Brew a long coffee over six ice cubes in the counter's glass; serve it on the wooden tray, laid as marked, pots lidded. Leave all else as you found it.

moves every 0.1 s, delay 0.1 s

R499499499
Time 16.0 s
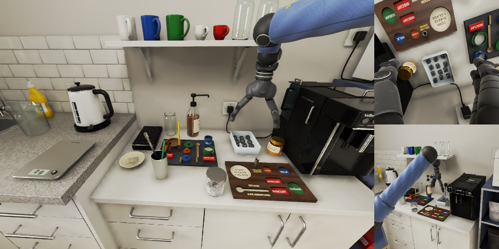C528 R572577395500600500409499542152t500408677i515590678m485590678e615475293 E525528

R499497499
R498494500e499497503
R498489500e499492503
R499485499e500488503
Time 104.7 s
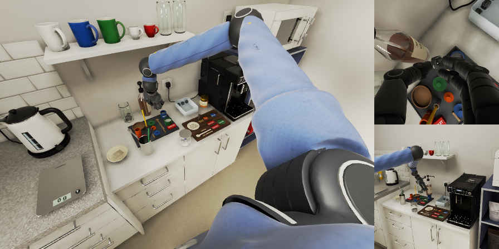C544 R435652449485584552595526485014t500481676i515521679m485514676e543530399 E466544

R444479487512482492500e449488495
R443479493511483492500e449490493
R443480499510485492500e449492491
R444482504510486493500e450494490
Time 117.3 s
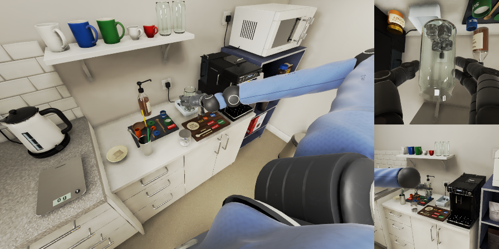C544 R507630437465542583408500461069t500455676i515546678m485545678e648556355 E466544

R536504504500497500500e537537452
R540505504e533530451
R551507506501497500500
R557508506501497500500
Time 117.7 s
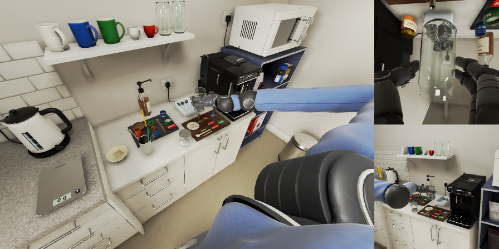C544 R525633440461543582410500457069t500455676i515546678m485545678e663570333 E466544

R559509506501497501500e529527437
R561511507500497501500e523525440
R562512507500497500500e517521446
R562514507500497500500e514514452
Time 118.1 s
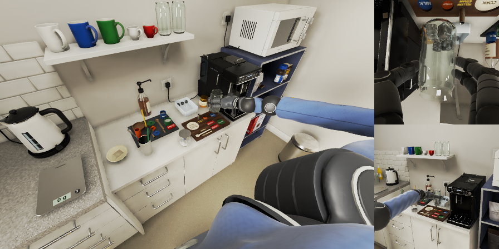C544 R551639444457542580412500453069t500455676i515546678m485545678e673580308 E466544

R562514507500497500500e511508459
R562514507500497500500e508507465
R561515508500498500500e506505472
R560514510501498500500e504502480
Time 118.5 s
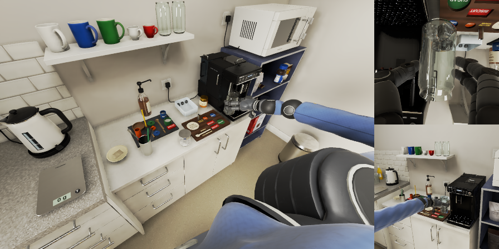C544 R578646448453542578414499449069t500455676i515546678m485545678e677583292 E466544

R556515511500498499500e502501489
R549514512500498499500e500501498
R537511515e499499506
R525508516500499500500e497500514
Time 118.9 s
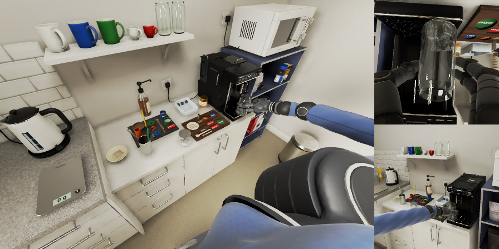C544 R600653454451542576416500446069t500455676i515546678m485545678e678583289 E466544

R509504517
R498501516
R495498509
hold
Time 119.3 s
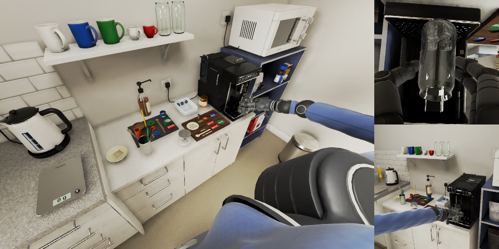C544 R601655460450542576417500445069t500454676i515546678m485545678e676582295 E466544

hold
R500497498
hold
hold
R499498499
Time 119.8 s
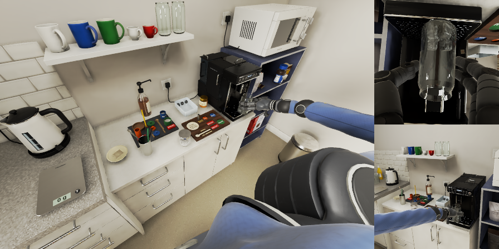C544 R601655460450542576416500445069t500454676i515546678m485545678e676582295 E466544

R499498500
hold
R499497499500499500500
hold
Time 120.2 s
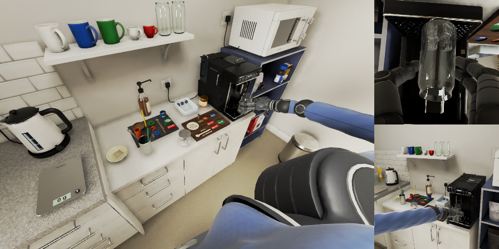C544 R601655460450542576416500445069t500454676i515546678m485545678e676582296 E466544

hold
R498500502
R495503507
R492503512
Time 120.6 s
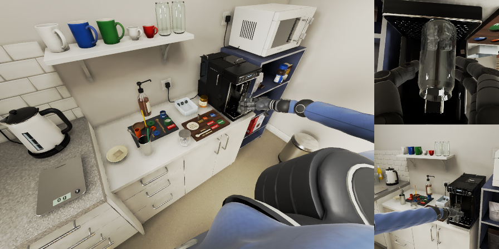C544 R601655462450542575417500445069t500454676i515546678m485545678e676582298 E466544

R490500515e494501521
R490497516e494500520
R490497515e493500522
R492497512e494497519
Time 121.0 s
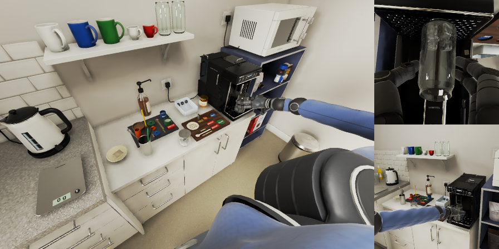C544 R597656468450542575417500444069t500454676i515546678m485545678e673581306 E466544

R494499508e495497516
R497499504
hold
hold
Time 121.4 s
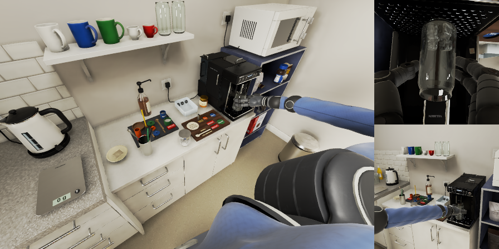C544 R595657472450542575417500445069t500454676i515546678m485545678e672580310 E466544

hold
hold
R499498499t500516497i500486498m500488498
Rt500505500i500496500m500496500
Rt500499500i500501500m500501500
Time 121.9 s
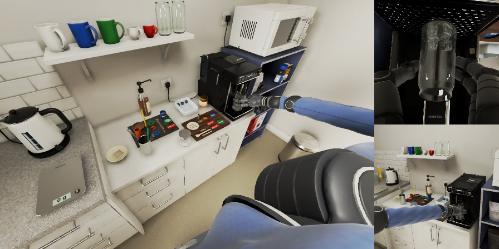C544 R594657472450542575417500445069t500454676i515546678m485545678e672580310 E466544

Rt500498500i500502500m500502500
Rt500497500i500503500m500503500
Rt500496500i500504500m500504500
Rt500489500i500511500m500510500
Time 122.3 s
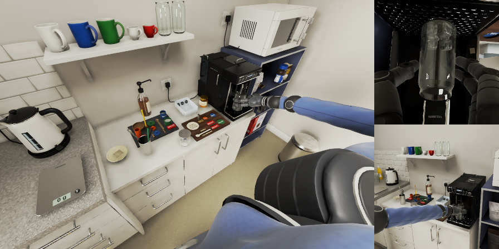C544 R594657472450542575417500445076t500450677i515549678m485549678e672580310 E466544

Ri500508500
hold
Rt500498500
R501497496
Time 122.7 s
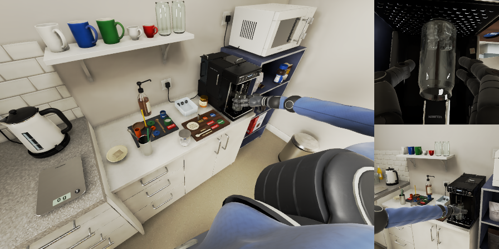C544 R594657472450542575417500445094t500441677i515557678m485557678e672580310 E466544

R506496488
R513495479
R517493472e508507470
R517491470e508507467
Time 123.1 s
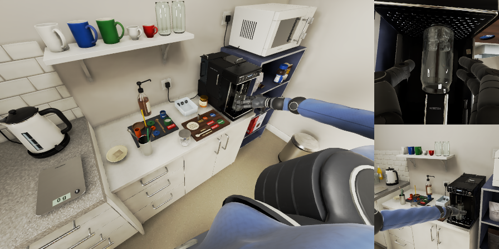C544 R599655465450542575417500445094t500441677i515557678m485557678e675582300 E466544

R512486472
R505478475
R496465475
R490455475e505497475
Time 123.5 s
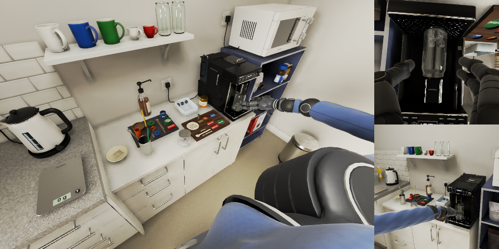C544 R602646453450542576417500445094t500441677i515557678m485557678e678581287 E466544

R485449478e504497479
R481446482e503495486
R476447487e502493495
R473449492e501492503
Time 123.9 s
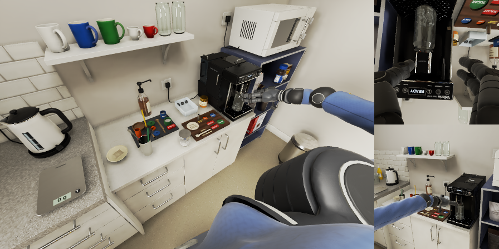C544 R595624446450542576416500445094t500441677i515557678m485557678e680579280 E466544

R474457500e499494513
R476467506
R481480511
R486491512
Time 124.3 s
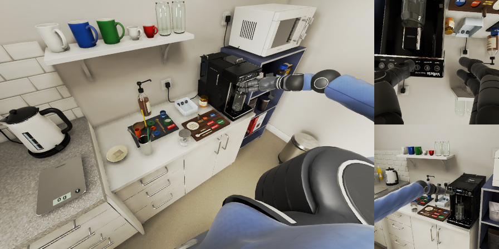C544 R585610447450543575417500445094t500441677i515557678m485557678e680576286 E466544

R493497508
hold
R500498498
hold
